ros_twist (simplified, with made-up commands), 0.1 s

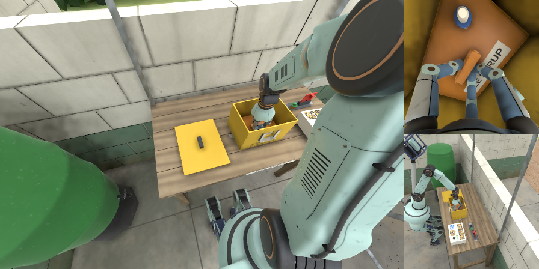R 361 -173 61, -4 -13 -99, -100 -1 4, 9, tips 0 -25 145, 5 3 146, -5 3 146. Base. Camera 50 193 602, 52 -14 -84, -25 -97 0

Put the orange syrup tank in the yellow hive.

twist: {linear: {x: 0.000, y: 0.000, z: 0.000}, angular: {x: 0.00, y: 0.00, z: 0.00}}
gripper: {position: 0.014}
thumb: {thumb_x: 0.000, thumb_y: -0.022, thumb_z: 0.003}
index: {index_x: 0.019, index_y: 0.014, index_z: 0.003}
middle: {middle_x: -0.020, middle_y: 0.014, middle_z: 0.003}
cmd_vel: {linear: {x: 0.000, y: 0.000}, angular: {z: 0.00}}
